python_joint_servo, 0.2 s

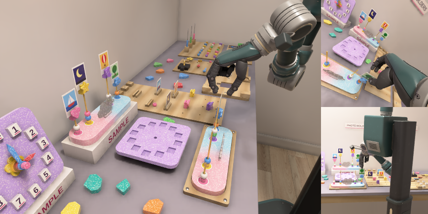R joints -1 9 -34 140 -35 -112 49, 372 -105 986, 8 -4 -100, 83 -56 9, 23, tips 15 27 124, 24 65 125, 7 66 125, -10 40 66, -21 39 60. Torso joints 802. Base. Camera 669 381 1255, -20 -83 -52, -97 23 1
arm.servo_j([-0.013, 0.153, -0.585, 2.435, -0.606, -1.955, 0.860])
arm.gripper.move(0.023)
arm.move_thumb(0.015, 0.027, 0.124)
arm.move_index(0.024, 0.065, 0.125)
arm.move_middle(0.007, 0.066, 0.125)
arm.move_ring(-0.010, 0.040, 0.066)
arm.move_little(-0.021, 0.039, 0.060)
torso.move(0.802)
base.move(0.000, 0.000, 0.000)

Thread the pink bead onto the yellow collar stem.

arm.servo_j([0.010, 0.192, -0.496, 2.476, -0.459, -1.933, 0.764])
arm.move_little(-0.021, 0.039, 0.059)
